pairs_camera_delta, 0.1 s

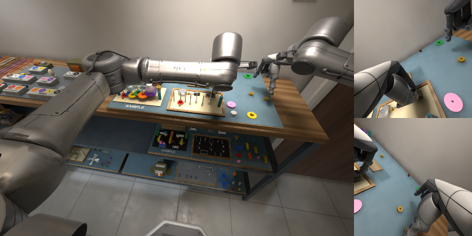R 352 -146 599, 0 68 74, -10 -73 67, 72, tips 9 -10 133, 16 111 135, 7 47 80, -11 44 71. L 160 -123 616, 3 67 74, -3 74 -67, 0, tips 17 -39 134, 18 -59 135, 7 -49 68, -11 -46 61. Base. Camera 1296, 0 -68 -74

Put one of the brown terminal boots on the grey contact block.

R: position x=+0 y=+0 z=+0 grip=-4 thumb thumb_x=+1 thumb_y=+5 thumb_z=+1 index index_x=+0 index_y=-3 index_z=+1 middle middle_x=+0 middle_y=+0 middle_z=+0 ring ring_x=+0 ring_y=+0 ring_z=+0 | L: position x=+0 y=+1 z=+1 rotation rx=+0.0 ry=+0.7 rz=+0.1 thumb thumb_x=+0 thumb_y=-6 thumb_z=-2 index index_x=+1 index_y=+6 index_z=-2 middle middle_x=+0 middle_y=+1 middle_z=+0 ring ring_x=+0 ring_y=+1 ring_z=+0 | base forward=+0 left=+0 turn_left=+0.0
